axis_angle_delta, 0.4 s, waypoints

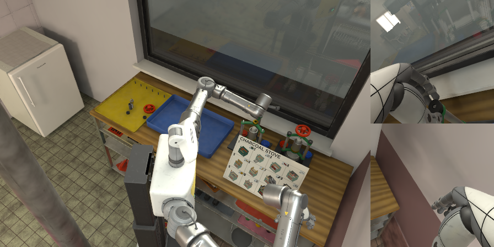R 532 -176 1255, 0 0 -100, 100 0 0, 104, tips 9 -10 133, 25 112 135, 6 113 135, -11 113 131. L 518 626 1038, 1 0 -100, -13 -99 0, 22, tips 16 -33 134, 26 -71 136, 7 -71 136, -11 -43 71. Base. Camera 160 -739 2407, -6 67 -74, 100 8 -1

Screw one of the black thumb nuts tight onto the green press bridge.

right position: 0.1 0.0 0.0; rotation: 0.25 0.97 -0.01 0.1; thumb: 0.0 0.0 0.0; middle: 0.0 0.0 0.0; ring: 0.0 0.0 0.0
left position: 0.0 0.0 -0.1; rotation: -0.02 0.08 -1.00 5.8; gripper: 0.4; thumb: 0.3 -3.1 -1.2; index: -0.3 1.8 -0.6; middle: -0.1 1.9 -0.7; ring: 0.0 0.0 -0.6
